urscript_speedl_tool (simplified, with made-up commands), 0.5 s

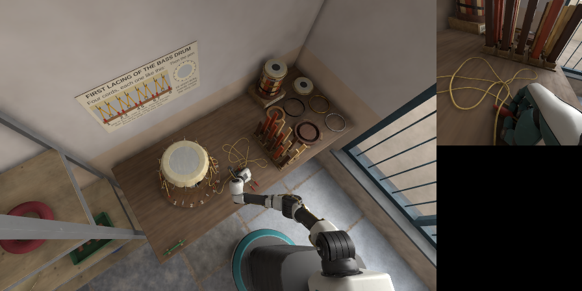R 186 1410 405, -20 90 38, 88 0 48, 1, tips 18 34 105, 19 58 107, 7 44 68, -10 40 60, -21 40 55. Base. Camera 1405, 3 92 38, 100 -3 0

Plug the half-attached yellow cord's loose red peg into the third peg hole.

speedl(in_tool([0.004, 0.000, -0.006, 0.00, 0.00, 0.00]), a=5)
rq_move(253)
set_thumb([0.000, 0.000, 0.000])
set_index([0.000, 0.000, 0.000])
set_middle([0.000, 0.000, -0.007])
set_ring([-0.002, 0.002, -0.005])
set_little([-0.001, 0.003, -0.007])
set_base([0.000, 0.000, 0.000])
